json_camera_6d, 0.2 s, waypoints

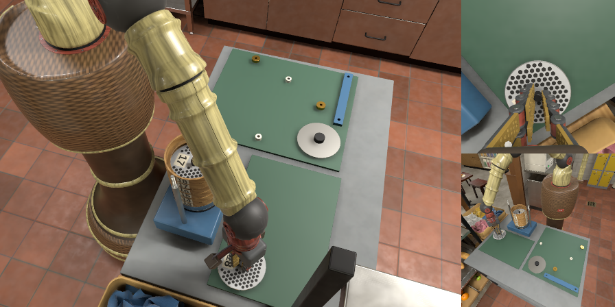R 29 267 919, 0 54 84, 63 65 -42, 12. Base. Camera 959, 0 -54 -84
{"arm": {"position": [0.029, 0.267, 0.919], "rotation": [0.777, -0.531, 0.338, 0.629, 0.652, -0.424], "gripper": 0.012}, "base": [0.000, 0.000, 0.000]}

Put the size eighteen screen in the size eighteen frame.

{"arm": {"position": [0.029, 0.240, 0.887], "rotation": [0.777, -0.531, 0.338, 0.629, 0.653, -0.422], "gripper": 0.000}, "base": [0.000, 0.000, 0.000]}
